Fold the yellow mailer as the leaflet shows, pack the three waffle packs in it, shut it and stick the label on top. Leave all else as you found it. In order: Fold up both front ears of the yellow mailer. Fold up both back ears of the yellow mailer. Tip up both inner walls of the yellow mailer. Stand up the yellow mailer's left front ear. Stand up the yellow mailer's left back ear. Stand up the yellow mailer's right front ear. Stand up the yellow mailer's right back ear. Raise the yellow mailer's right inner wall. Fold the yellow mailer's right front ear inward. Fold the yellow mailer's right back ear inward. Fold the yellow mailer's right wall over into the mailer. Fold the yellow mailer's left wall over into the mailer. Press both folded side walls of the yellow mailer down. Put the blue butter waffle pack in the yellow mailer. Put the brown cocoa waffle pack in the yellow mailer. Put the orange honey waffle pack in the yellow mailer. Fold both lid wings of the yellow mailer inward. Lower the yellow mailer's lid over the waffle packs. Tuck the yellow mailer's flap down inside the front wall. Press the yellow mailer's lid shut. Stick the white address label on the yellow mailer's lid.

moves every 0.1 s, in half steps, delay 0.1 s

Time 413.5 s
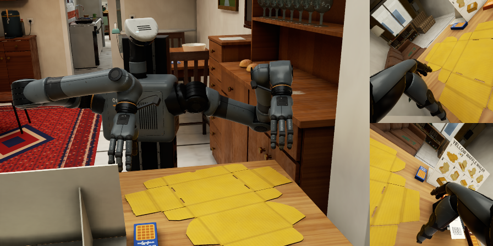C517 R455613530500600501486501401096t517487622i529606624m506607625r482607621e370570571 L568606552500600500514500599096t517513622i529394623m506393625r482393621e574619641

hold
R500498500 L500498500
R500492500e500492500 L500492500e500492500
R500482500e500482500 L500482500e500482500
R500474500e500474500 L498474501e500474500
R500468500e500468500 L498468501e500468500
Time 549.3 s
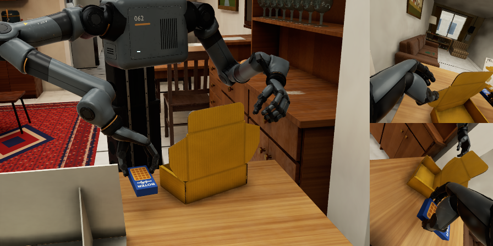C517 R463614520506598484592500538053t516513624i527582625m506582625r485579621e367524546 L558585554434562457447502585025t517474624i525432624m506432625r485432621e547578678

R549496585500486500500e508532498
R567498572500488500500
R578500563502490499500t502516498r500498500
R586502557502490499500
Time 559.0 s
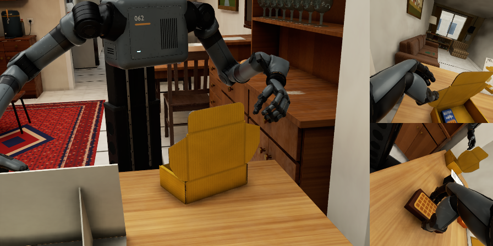C517 R369637526504598480598500522054t517512624i527582625m506583625r484581621e357554605 L558585554434562457447502585025t517474624i525432624m506432625r485432621e546578678

Rt501516498i499491499m500493499
hold
R500496500
R500468500m500494499
R502434499
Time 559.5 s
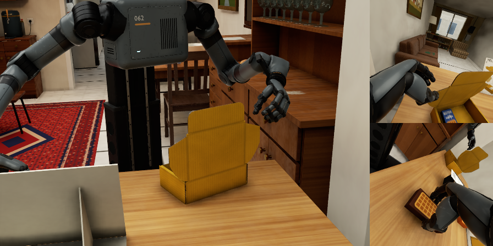C517 R369635526504598480598500522053t517513624i527582624m506582625r484581621e356553606 L558585554434562457447502585025t517474624i525432624m506432625r485432621e546578678

R508410498
R519402498
R549418492500498500500
R581446484500496500500
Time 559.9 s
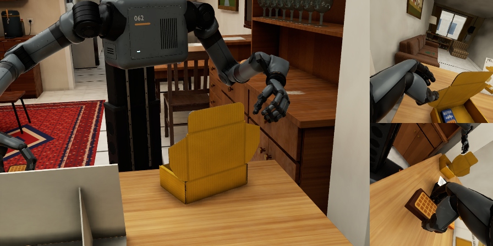C517 R374616526504598480597501522053t517513624i527582624m506582625r484581621e353546611 L558585554434562457447503585025t517474624i525432624m506432625r485432621e546578678

R599476480500494500500e495498480
R605494480500494500500
R608498481499494498500
R609498482499494498500
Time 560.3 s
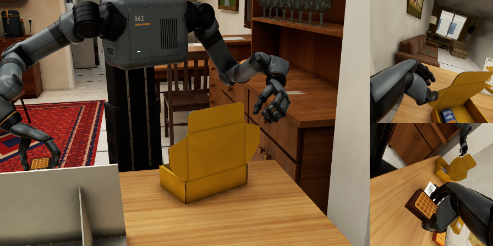C517 R396613521505598480596501526053t517513624i527582624m506582625r484581621e353547605 L558585554434562457447502585025t517474624i525432624m506432625r485432621e546578678

R609500482499492498500
R609500482499492498500
R608498481499494498500
R606498481500494500500
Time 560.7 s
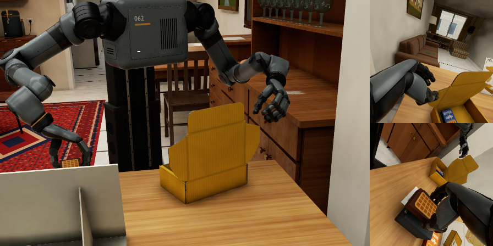C517 R423613517506598481595500532053t517513624i527582624m506582625r484581621e355552593 L558585554434562457447502585025t517474624i525432624m506432625r485432621e546578678

R607498483500494500500
R609500487499494498500
R609500493499492498500
R609500502499492498500
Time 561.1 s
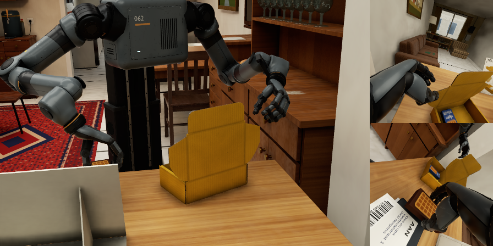C517 R446614515507598481593501537053t517513624i527582624m506582625r484581621e362557578 L558585554434562457447502585025t517474624i525432624m506432625r485432621e546578678

R607502512499492498500
R606502523499492498500
R604502533499490498500
R601504541499490498500
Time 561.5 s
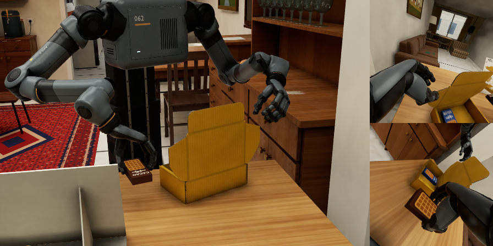C517 R469615520508598482590501543053t517513624i527582624m506582625r484581621e372564568 L558585554434562457447502585025t517474624i525432624m506432625r485432621e546578678

R598504549499490498500
R595504553499490498500
R594504555499490498500e563538484
R592504554500490500500e567536487
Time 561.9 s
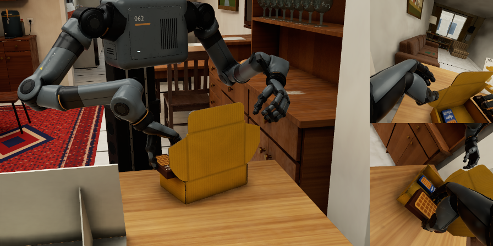C517 R487616530509598482587501549053t517513624i527582624m506582625r484581621e384571563 L558585554434562457447502585025t517474624i525432624m506432625r485432621e546578678

R583504550502490499500
R569502539501492497500 L500500500
R539502522
hold
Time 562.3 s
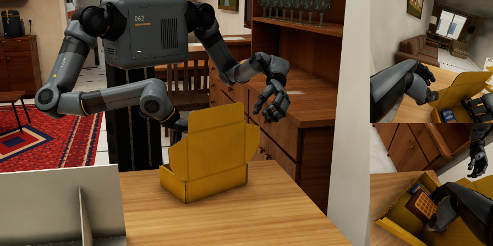C517 R502617538511598483584500554053t517513624i527582624m506582625r484581621e395575560 L558585554434562457447502585025t517474624i525432624m506432625r485432621e546578678

hold
R498498501
R500504500
R500530500
